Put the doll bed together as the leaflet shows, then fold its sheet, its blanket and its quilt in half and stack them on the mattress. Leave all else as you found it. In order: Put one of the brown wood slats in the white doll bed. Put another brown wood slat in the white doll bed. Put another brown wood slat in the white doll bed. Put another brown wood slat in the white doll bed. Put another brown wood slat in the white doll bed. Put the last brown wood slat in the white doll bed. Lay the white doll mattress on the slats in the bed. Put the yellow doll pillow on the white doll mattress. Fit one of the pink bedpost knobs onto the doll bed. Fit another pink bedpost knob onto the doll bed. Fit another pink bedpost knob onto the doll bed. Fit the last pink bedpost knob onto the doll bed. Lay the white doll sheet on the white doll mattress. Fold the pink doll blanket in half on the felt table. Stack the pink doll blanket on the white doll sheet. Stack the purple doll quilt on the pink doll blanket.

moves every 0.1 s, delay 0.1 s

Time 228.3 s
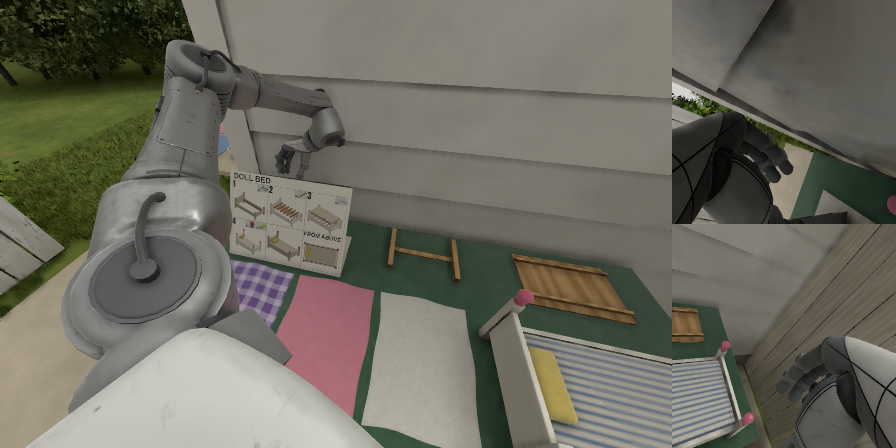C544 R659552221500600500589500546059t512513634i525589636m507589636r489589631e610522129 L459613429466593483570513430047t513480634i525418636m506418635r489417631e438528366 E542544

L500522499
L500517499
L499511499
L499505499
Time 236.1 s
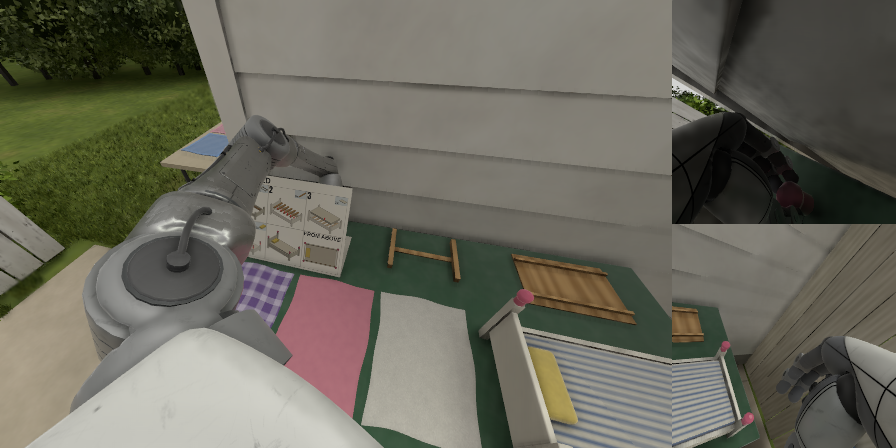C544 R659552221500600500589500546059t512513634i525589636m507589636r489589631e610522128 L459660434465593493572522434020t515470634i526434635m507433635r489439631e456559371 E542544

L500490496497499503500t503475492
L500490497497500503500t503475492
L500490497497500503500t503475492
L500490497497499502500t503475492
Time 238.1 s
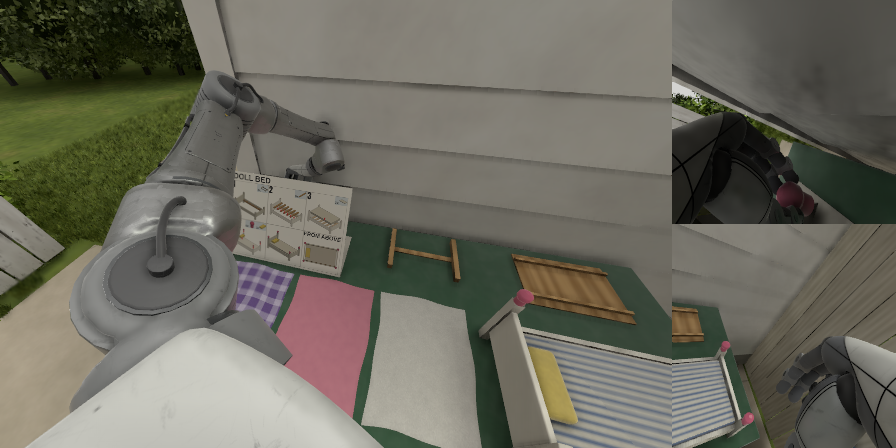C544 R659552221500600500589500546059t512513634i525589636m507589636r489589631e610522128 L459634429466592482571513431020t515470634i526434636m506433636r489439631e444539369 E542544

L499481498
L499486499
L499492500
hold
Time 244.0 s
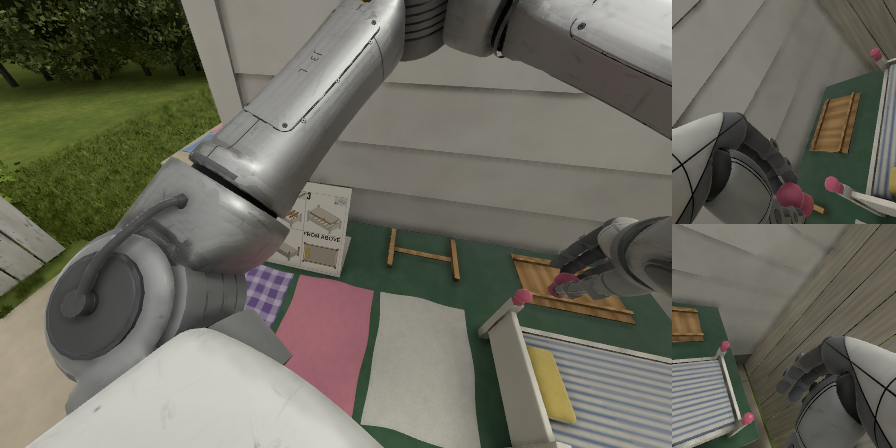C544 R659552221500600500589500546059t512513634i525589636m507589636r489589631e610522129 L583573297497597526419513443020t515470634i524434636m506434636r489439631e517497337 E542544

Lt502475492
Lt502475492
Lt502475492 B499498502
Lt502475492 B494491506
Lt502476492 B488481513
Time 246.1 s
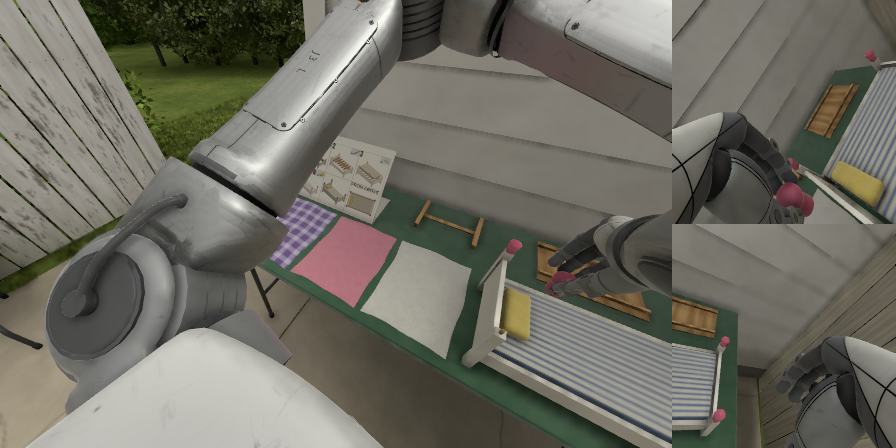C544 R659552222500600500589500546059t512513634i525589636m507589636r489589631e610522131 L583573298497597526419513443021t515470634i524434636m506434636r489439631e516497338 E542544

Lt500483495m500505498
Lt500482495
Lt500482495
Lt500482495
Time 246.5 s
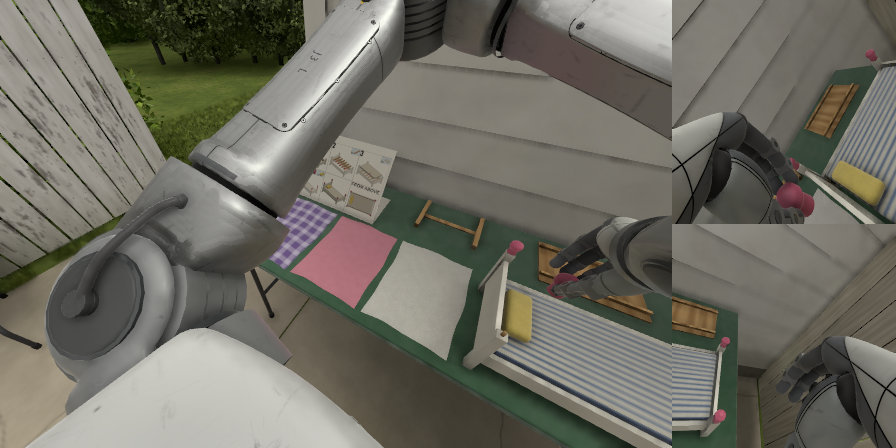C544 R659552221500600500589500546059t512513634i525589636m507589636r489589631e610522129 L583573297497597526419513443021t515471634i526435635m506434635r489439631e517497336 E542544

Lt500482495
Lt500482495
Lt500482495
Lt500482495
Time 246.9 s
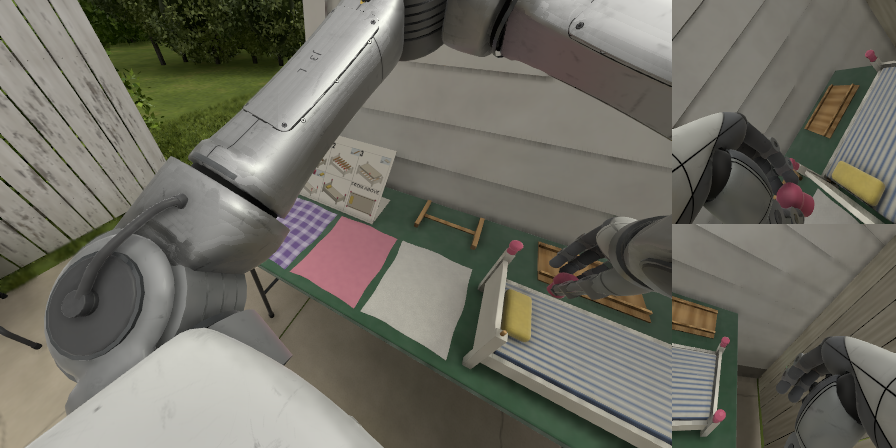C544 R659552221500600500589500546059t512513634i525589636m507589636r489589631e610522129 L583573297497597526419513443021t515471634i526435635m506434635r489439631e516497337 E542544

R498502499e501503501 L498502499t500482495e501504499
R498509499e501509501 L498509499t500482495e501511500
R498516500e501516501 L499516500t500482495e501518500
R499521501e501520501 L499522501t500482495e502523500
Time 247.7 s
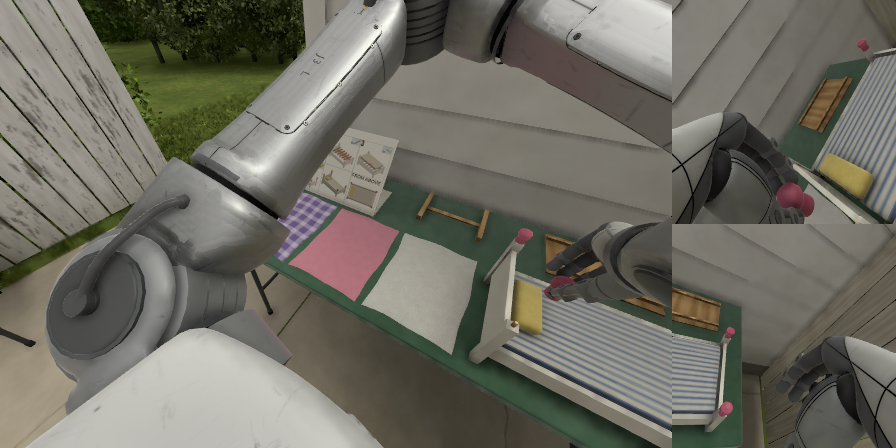C544 R659554221500600500589500546059t512513634i525589636m507589636r489589631e609522129 L583575297497597526419513443021t515471634i526435635m506434635r489439631e517497337 E542544

R498519500e501520501 L498519500t500482495e501522500
R498520500e501520501 L499520500t500482495e502522500
R498519500e501519501 L499519500t500482495e501521499
R499518500e501520501 L499519500t500482495e501521499
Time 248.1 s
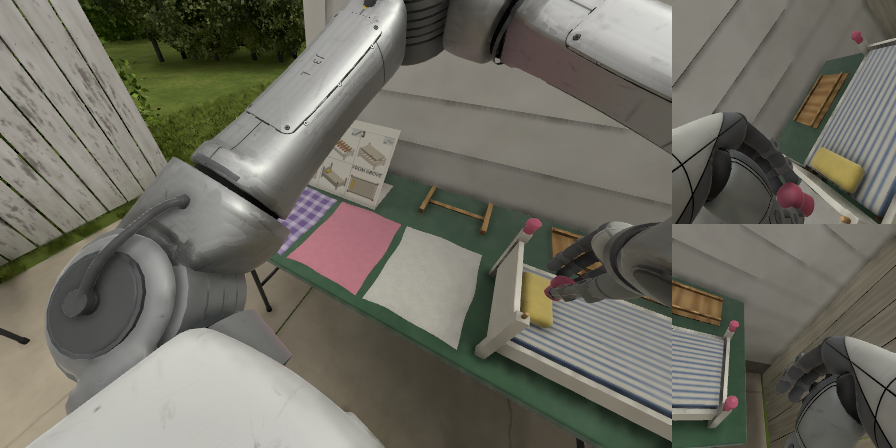C544 R659554221500600500589500546059t512513634i525589636m507589636r489589631e610523129 L583575297497597526419513443021t515471634i526435635m506434635r489439631e517498337 E542544

R499517500e501520502 L498518500t500482495e500521500
R498513500e502519502 L498513500t500482495e498519500
R498506500e502511502 L498506500t500482495
Lt500482495
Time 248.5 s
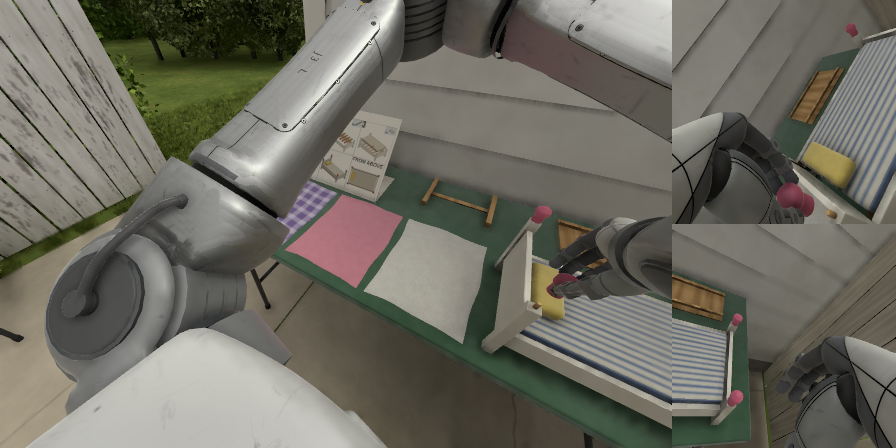C544 R659552221500600500589500546059t512513634i525589636m507589636r489589631e610521129 L583573297497597526419513443021t515471634i526435635m506434635r489439631e517496337 E542544

Lt500482495
Lt500482495
Lt500482495
Lt500482495
R498499500 Lt500482495 E488501
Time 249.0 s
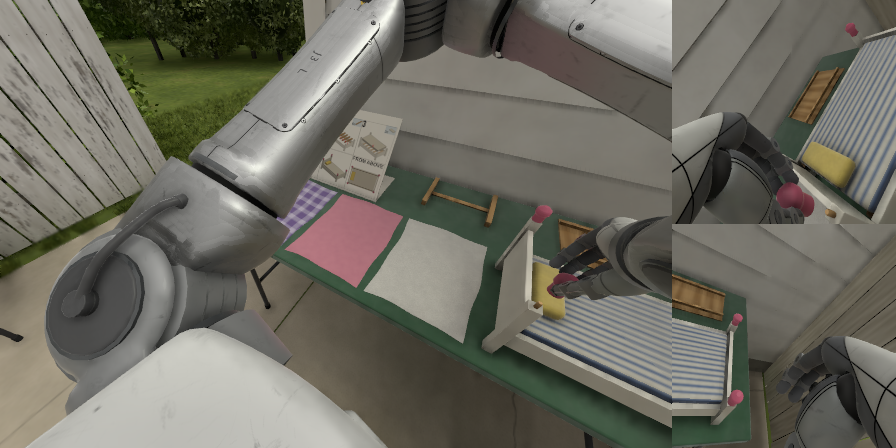C544 R659553221500600500589500546059t512513634i525589636m507589636r489589631e610522129 L583573297497597526419513443021t515471634i526435635m506434635r489439631e517497337 E542544

Lt500482495 E461504
Lt500482495 E428508
Lt501482495 E401511
Lt501482495 E391512
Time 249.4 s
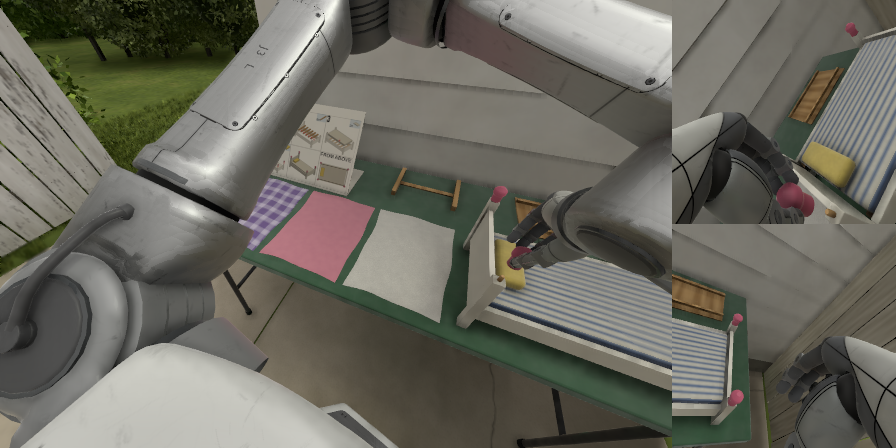C545 R657552252500600500579500562059t512513634i525589636m507589636r489589631e627522152 L569573312492597525431513429021t515471634i526435635m506434635r489439631e496497339 E531545

Lt501482495 E400511
Lt501482495 E427508
Lt501482495
Lt501482495i497513495
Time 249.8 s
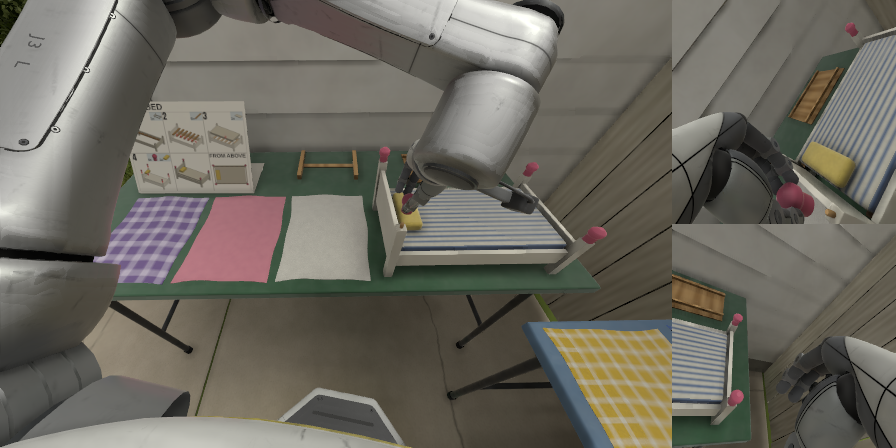C547 R638551310500600500550500587059t512513634i525589636m507589636r489589631e646521206 L533572333484597520462513408021t515471634i526435635m506434635r489439631e456496331 E510548

Lt501482495
Lt501482495
Lt501482495
Lt501482495
Lt501482495
L499500500t500482495
L499502501t500482495
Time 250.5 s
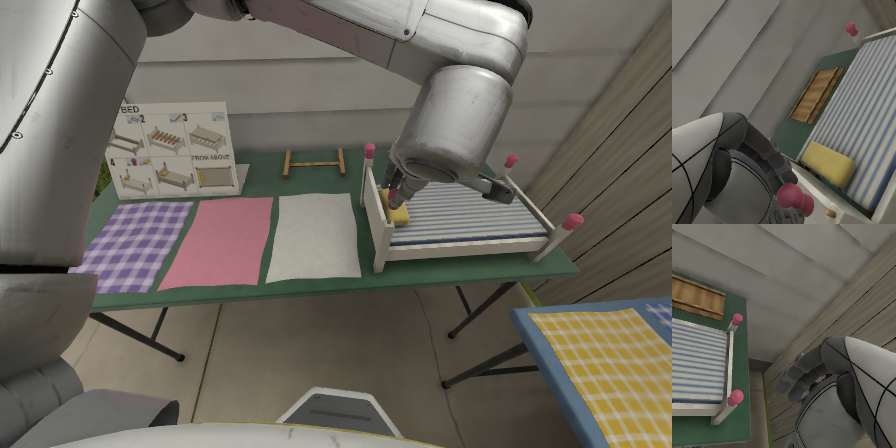C548 R633551318500600500545500589059t512513634i525589636m507589636r489589631e647521215 L527572335482597519468513406021t515471634i524434635m506434635r489439631e450496328 E506548

L499504501t500482495
L499505502t500482495
L499507502t500482495
L499508500t500482495
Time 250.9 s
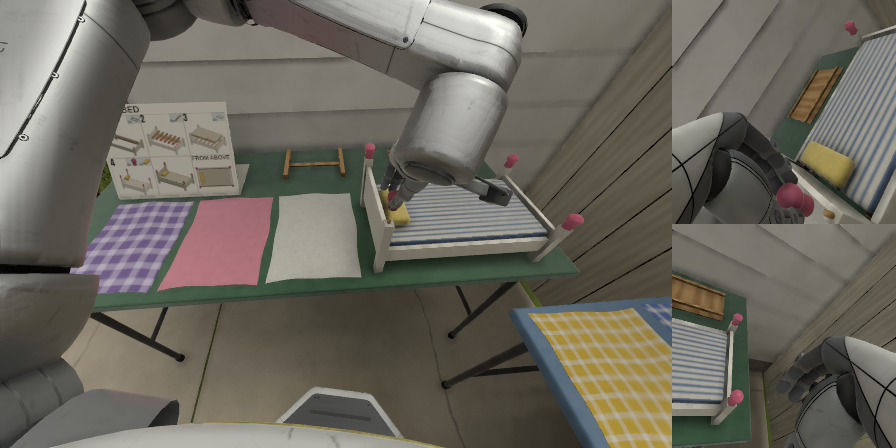C548 R633551318500600500545500589059t512513634i525589636m507589636r489589631e647521215 L527573336482597519468513406021t515471634i524434635m506434635r489439631e450497329 E506548

L499509499t500482495
L499509499t500482495
L499509499t500482495
L499508499t500482495
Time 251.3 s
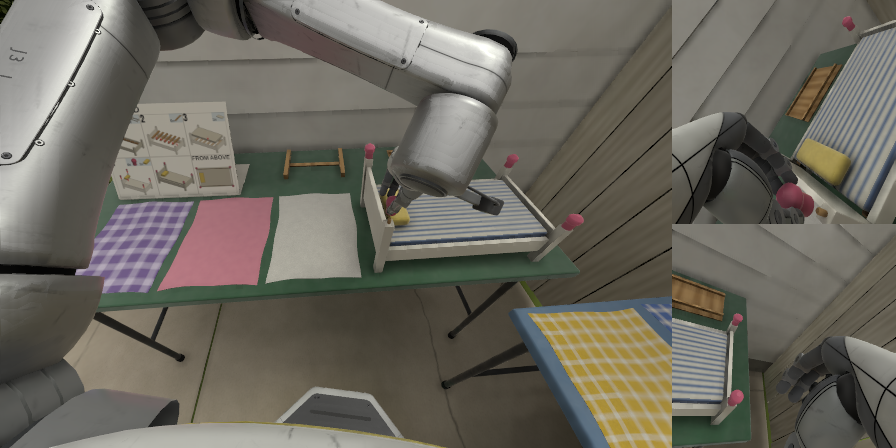C548 R633551318500600500545500589059t512513634i525589636m507589636r489589631e647521215 L527578336482597519468513406021t515471634i524434635m506434635r489439631e451499330 E506548

L499505499t500482495
Lt500482495
Lt500482495
Lt500482495
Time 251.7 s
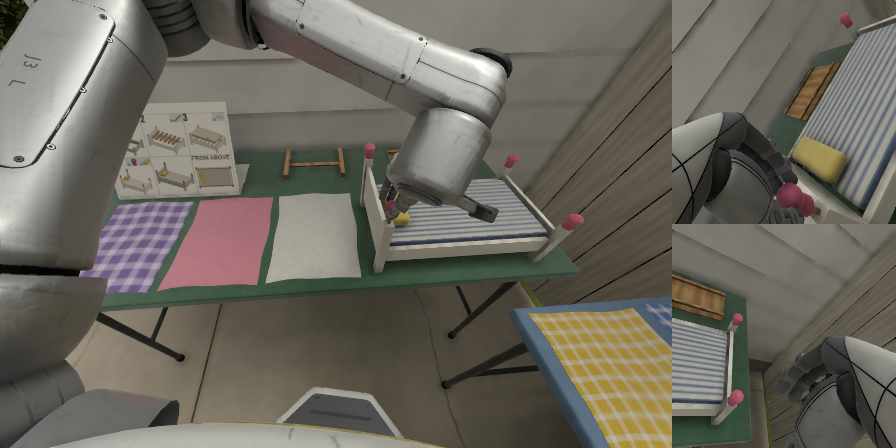C548 R633551318500600500545500589059t512513634i525589636m507589636r489589631e647521215 L527580336482597519468513406021t515471634i524434635m506434635r489439631e452500330 E506548

Lt500482495
L498500499t500482495
Lt500482495
L499501499t500482495
L499501499t500482495
L499502499t500482495
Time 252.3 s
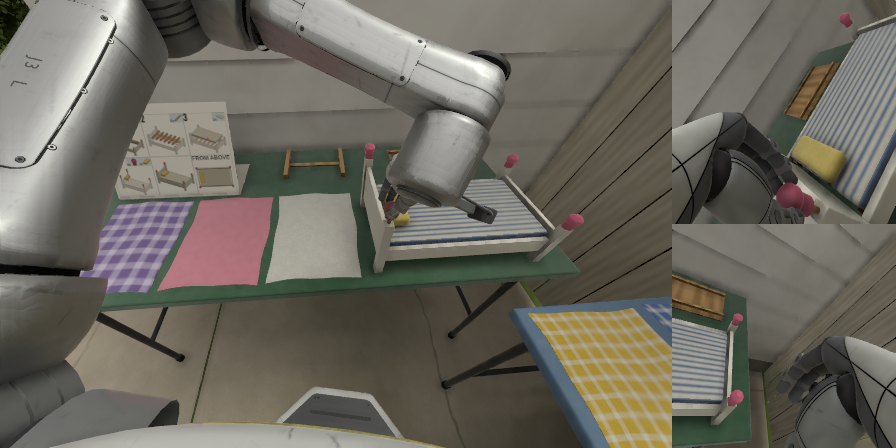C548 R633551318500600500545500589059t512513634i525589636m507589636r489589631e647521215 L527581336482597519468513406021t515471634i524434635m506434635r489439631e452501330 E506548

L498502499t500482495
L498503499t500482495
L499503499t500482495
L499503499t499482495
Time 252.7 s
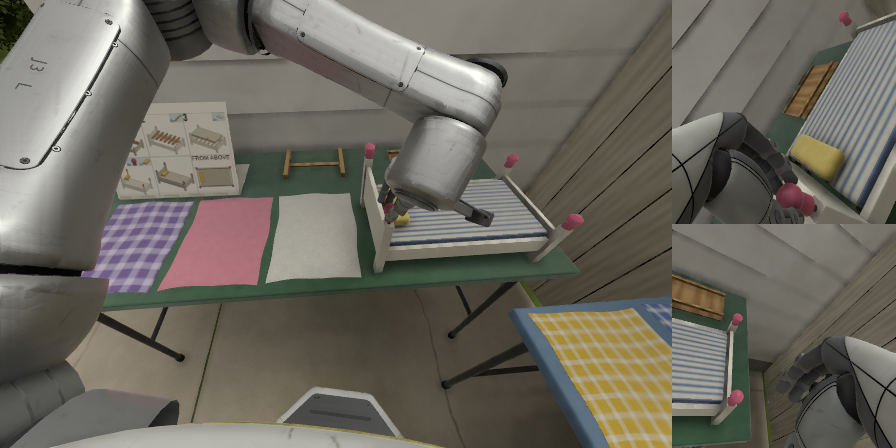C548 R633551318500600500545500589059t512513634i525589636m507589636r489589631e647521215 L527582336482597519468513406021t515471634i524435635m506434635r489439631e452501331 E506548

L499502499t499482495
L499502499t499482495
L499503499t499482495
L499503499t499482495
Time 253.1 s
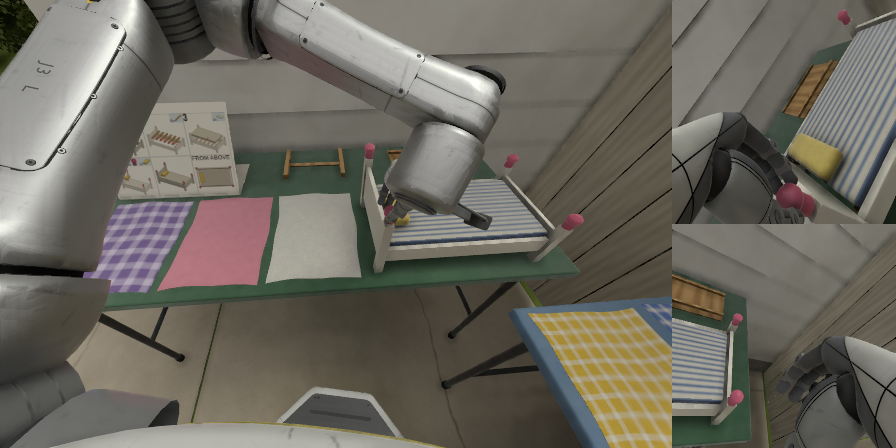C548 R633551318500600500545500589059t512513634i525589636m507589636r489589631e647521215 L527584336482597519468513406021t515471634i524435635m506434635r489439631e453502331 E506548

L499503499499500500500t499482495
L499503499t499482495
L498502499t499482495
L498502499t499481495
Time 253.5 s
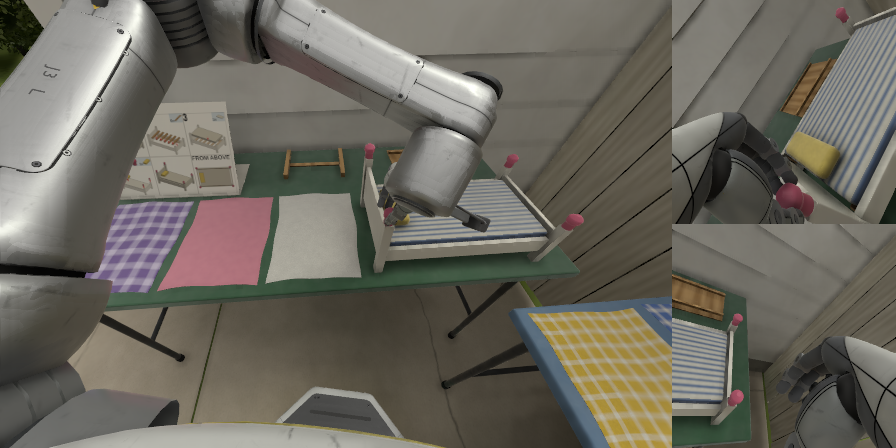C548 R633551318500600500545500589059t512513634i525589636m507589636r489589631e647521215 L527585336482597518468512406021t515471634i524435635m506434635r489439631e453503332 E506548

L499503499t500478494i498515495m500506498
L499504499t500476493i498516494
Lt500475492m500507497
Lt500475492i498517493
Lt500475492
L498504499t500475493
Lt500475492i498516494
Lt500475492
Lt500487497i499508497m500503499
L499503499t500500501i499500500m500501500
L499502499t500501500i500499500m500499500r500499500
L498501499
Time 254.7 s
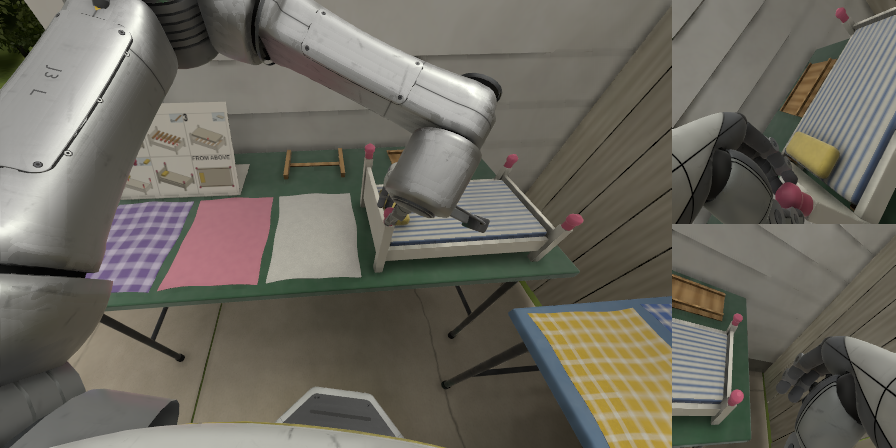C548 R633551318500600500545500589059t512513634i525589636m507589636r489589631e647521215 L527585336482597518468512406021t515471634i525434635m506434635r489439631e453504332 E506548

Lt500500499i500499500m500499500r500498500
Lm500499500r500498500
Lt499504500i500495500m500495500r500495500
Lt499507500i500489500m500490500r500490500
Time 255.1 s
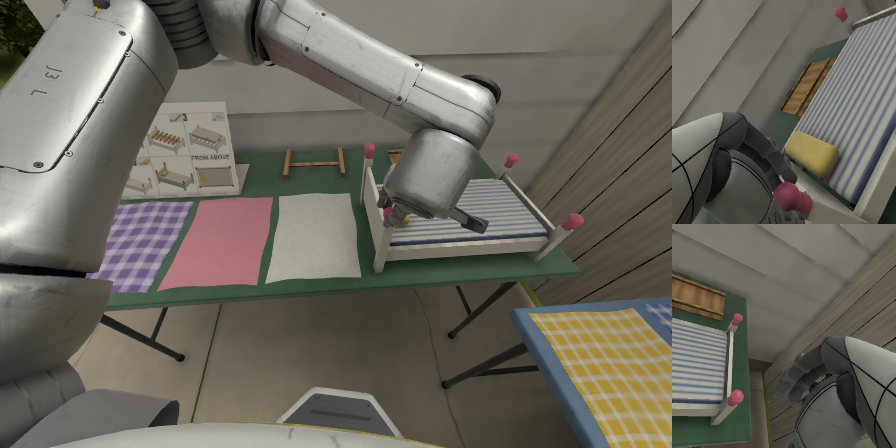C548 R633551318500600500545500589059t512513634i525589636m507589636r489589631e647521215 L527586336482597518468512406025t515473634i524432635m506432636r489438631e453504332 E506548

Lt499508500i500487500m500488500r500487500
Lt499508500i500488500m500488500r500484500
Lt499509500i500490500m500489500r500487500
L499499499t499506500i500493500r500488500
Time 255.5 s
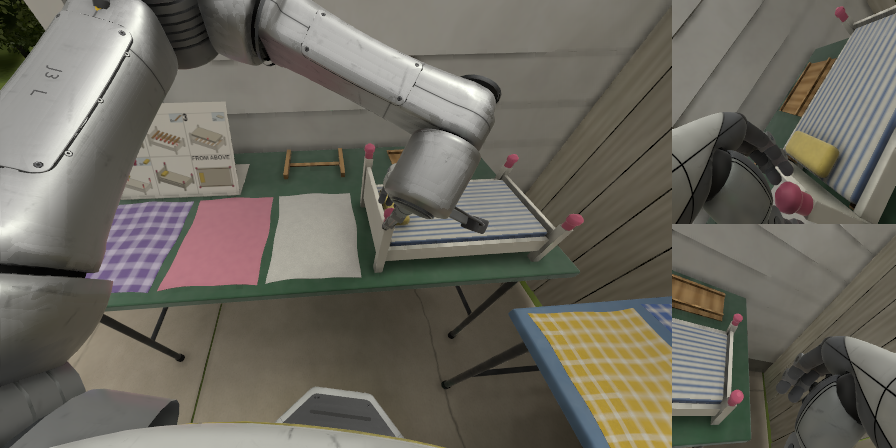C548 R633551318500600500545500589059t512513634i525589636m507589636r489589631e647521215 L527586336482597518468512406048t513482634i524418635m506419636r489423632e453504332 E506548

Lt500502500
hold
hold
Lt500501500i500498501m500499500
Lt499506500i500493501m500496500r500498500
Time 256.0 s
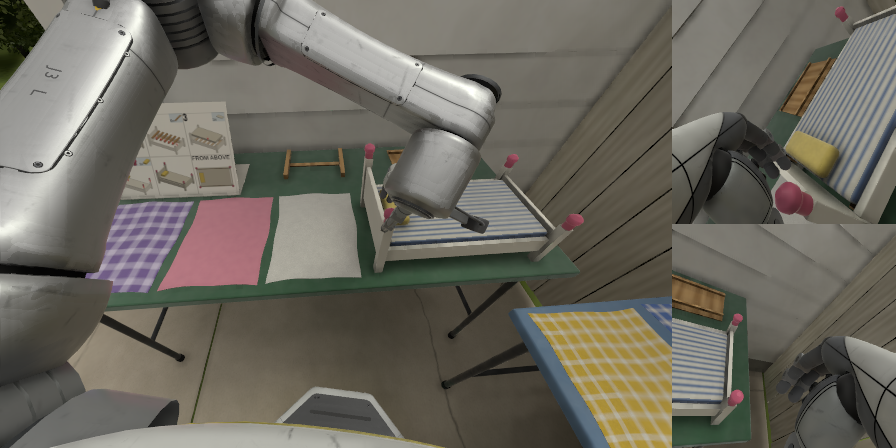C548 R633551318500600500545500589059t512513634i525589636m507589636r489589631e647521215 L527586336482597518468512406060t512487634i524411635m506411636r489411632e453504332 E506548

Lt498514501i500489502m500488501r500492501
Lt497519499i500482499m500481500r500486500
Lt498516498i500484498m500482499r500481500
Lm500488499r500484499
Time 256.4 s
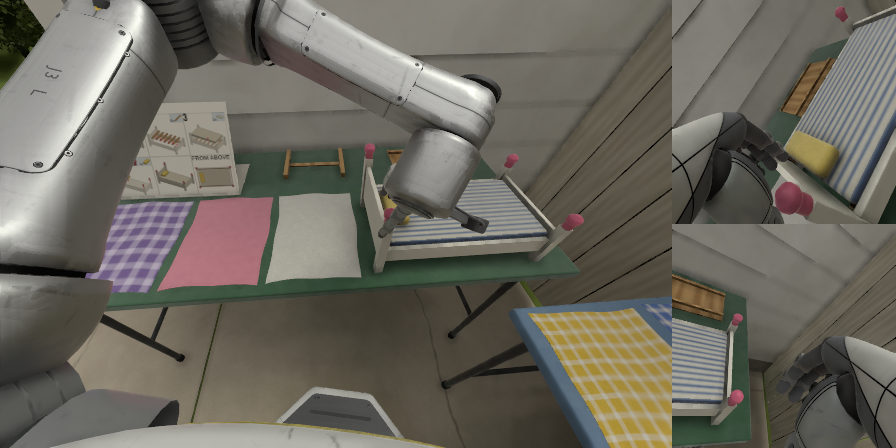C548 R633551318500600500545500589059t512513634i525589636m507589636r489589631e647521215 L527586336482597518468512406093t510504634i525394636m506395636r489399632e453504332 E506548

Lr500491499
hold
hold
R490500503500499500500t500498500i500501500m500501500r500501500 L499495499t501494501i500503501m500504500r500504500
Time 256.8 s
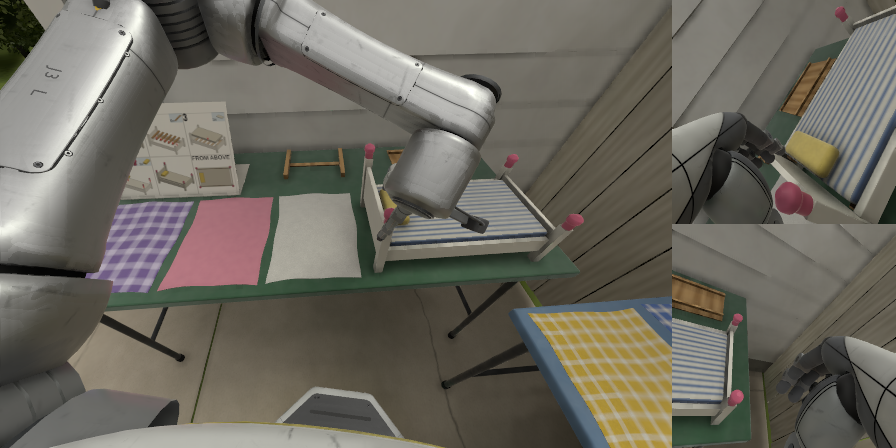C548 R633551318500600500545500589059t512513634i525589636m507589636r489589631e647521215 L527586336482597518468512406104t509510633i525387635m506387635r489387631e453504332 E506548

R479502508500498500500 L499489499t502490501i500507501m500507500r500507500
R469503514500497500500 L498484499t502488501i500510501m500510500r500509500
R463503517500496500500 L498481500t502489500i500510499m500510500r500510500
R458504519500496500500 L497479500t502490500i500509499m500510500r500510500
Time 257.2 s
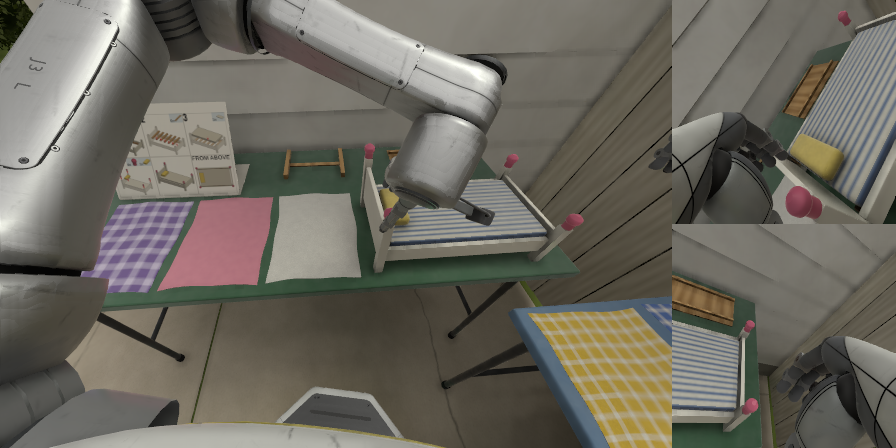C548 R623553323500600500542500591061t512512634i525589636m507589636r489590631e647518220 L527581336482597518468512406085t511498634i525397636m506396635r489395631e452501331 E506548

R456505520500496500500 L494480501500499499500t501496500i500509500m500510500r500511500
R455505521501495500500 L487483504499498498500t501496500i500505500m500505500r500505500
R455505521501495500500 L478488507499497498500t501497500i500505500m500505500r500505500
R455505520500495501500 L470493510498496497500t500498500i501500500m500501500
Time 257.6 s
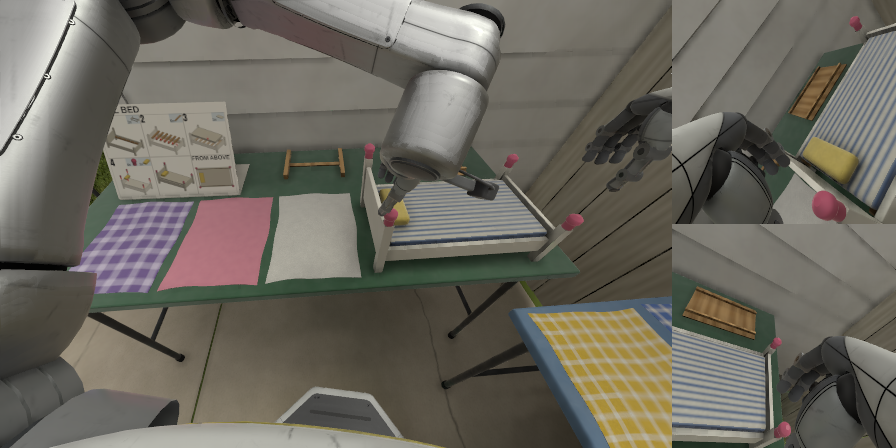C548 R604555332501600500535500594061t512512634i525589636m507589636r489590631e646510235 L523573337484597517470512405068t512491634i524407636m506406635r489406631e446497329 E506548

R455505520500495501500e486481541 L464497513497495496500t500494500i500503500m500503500
R455505520501496500500 L461499515497495495500t500501500i500501500m500501500
R455504520501496500500 L459500515497495495500t500496500i500503500m500502500
R455505520500495500500 L459500514497495496500t500501500i500501500
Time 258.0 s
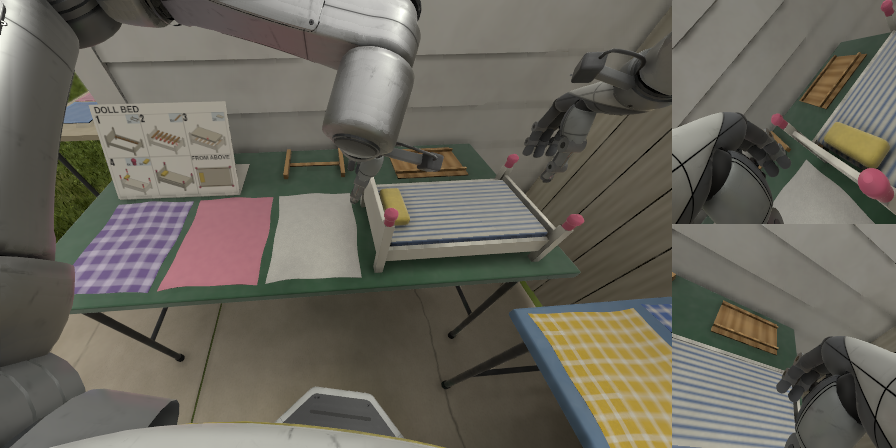C548 R585558341500600500529500596061t512512634i525589636m507589636r489590631e640502253 L508572343489599512477510403062t512488634i525410635m506409635r489409631e428498329 E506548

R456506520500495500500 L460500514497494496500t500501500
R456507518501495500500e474488540 L461503515497494496500
R454507516501495500500 L461506515497495496500
R454508515501494499500 L462509515498495496500
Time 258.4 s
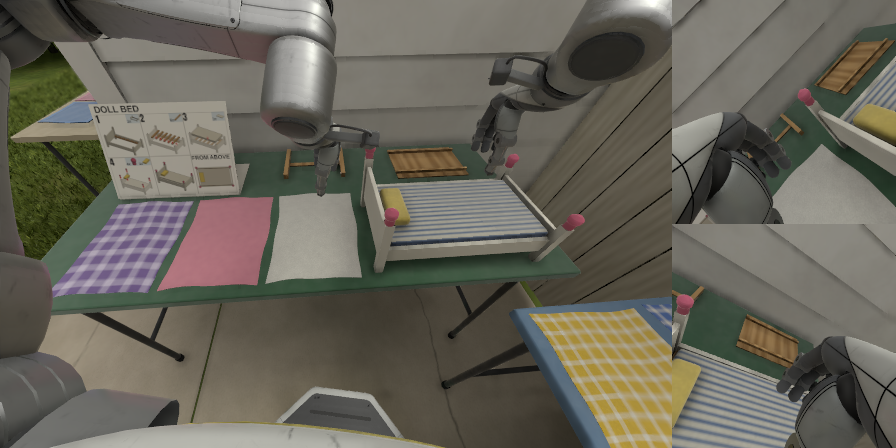C548 R566561350501600500522500598061t512512634i525589636m507589636r489590631e630496271 L491573350495600507486506401062t512488634i525411636m506410635r489409631e407502325 E506548

R454509515500494499500 L464512516498495496500
R454510514500494499500 L465515517498495496500e468513486
R454509514501494498500 L465516517499495496500
R455509514501494498500e463498534 L466516516499495496500
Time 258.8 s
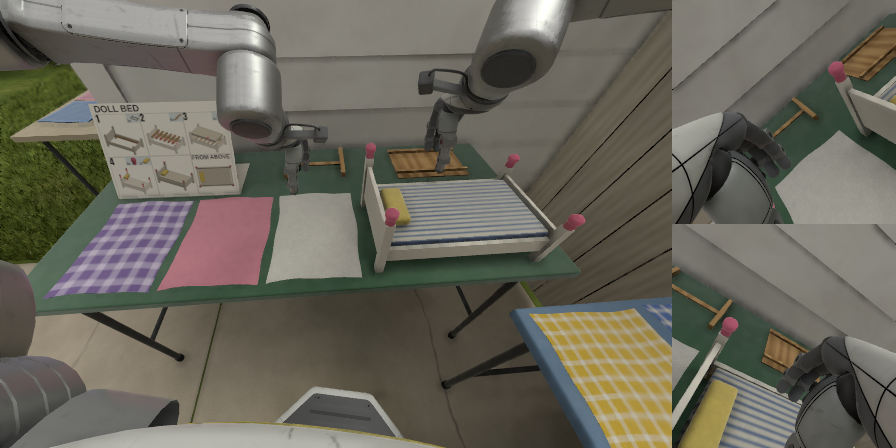C548 R546565357503600499513500599061t512512634i525589636m507589636r489590631e617494288 L476579357501600503494503400062t512488634i525411636m506410635r489409631e391508318 E506548

R455510514500494499500e462500532 L466516516499495496500
R456510513500494499500 L467516515499495496500
R457512513501494499500 L470517514499495497500
R460515513501495499500 L478518511499496498500
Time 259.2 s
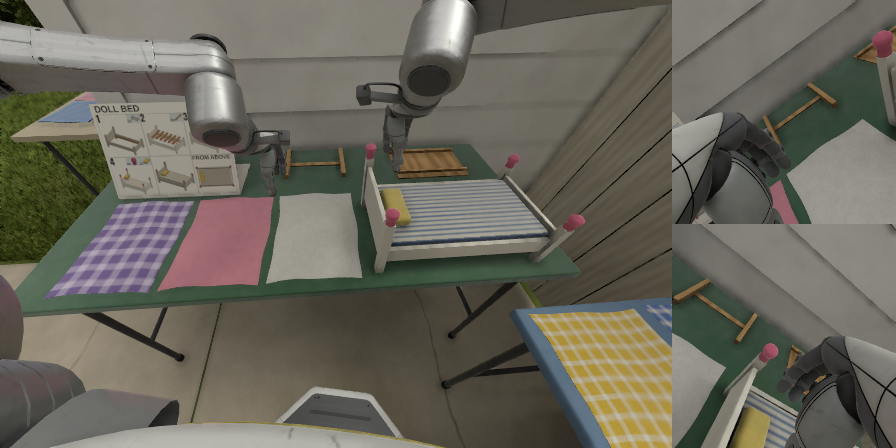C548 R526570364506600499504501600061t512512634i525589636m507589636r489590631e601493302 L461587364507600501501501400062t512488634i525411636m506410635r489409631e379514311 E506548

R464519512501495500500 L486518508500498498500
R471525509501496501500 L493518504500499498500
R477531507501496501500 L498519501500499499500
R482533506501497500500 L501519500
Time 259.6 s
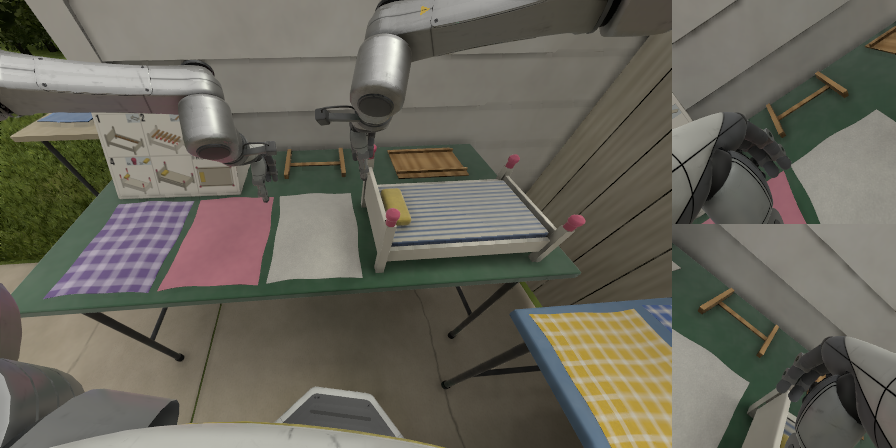C548 R511580369507600500497500600061t512512634i525589636m507589636r489590631e587499312 L456596368510600501504500400062t512488634i525411636m506410635r489409631e375519309 E506548

R486534505501498500500e481519515 L502519499
R492534503e486518512 L502519499500499500500
R497533500500499501500 L502520499
R500532499 L503520499
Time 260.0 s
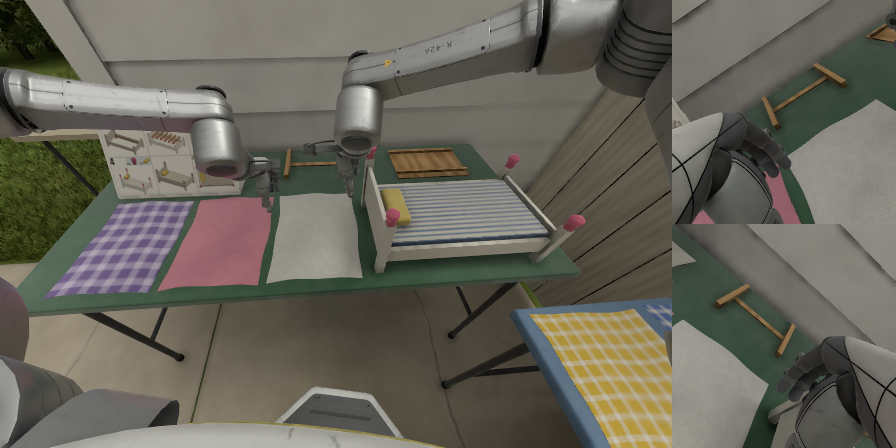C548 R505594371508600500494500600061t512512634i525589636m507589636r489590631e579506319 L456604368510600500505500400062t512488634i525411636m506410635r489409631e376524311 E506548

R502532499 L502520499501500499500
R502531499501500500500 L502519500
R501530499 L502519499
R501529499 L502518499500499500500e505509507
